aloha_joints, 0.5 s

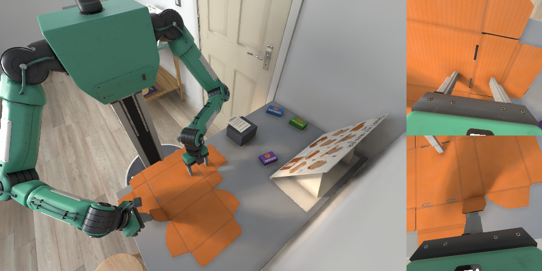R joints 23 38 -39 100 68 -74 123, 523 -174 829, 3 51 -86, 100 0 4, 0. L joints 20 27 -53 111 27 -97 57, 438 109 796, 11 0 -99, 0 100 0, 77. Torso joints 728. Base. Camera 848 -107 1557, -56 35 -75, 58 81 -5
[0.358, 0.464, -0.931, 1.942, 0.475, -1.691, 0.992, 0.70, 0.405, 0.671, -0.688, 1.741, 1.182, -1.297, 2.152, 0.00, 0.728, 0.000, 0.000, 0.000]

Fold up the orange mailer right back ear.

[0.346, 0.467, -0.937, 1.920, 0.472, -1.651, 0.978, 0.69, 0.461, 0.555, -0.753, 1.743, 1.101, -1.344, 2.273, 0.00, 0.727, 0.000, 0.000, 0.000]
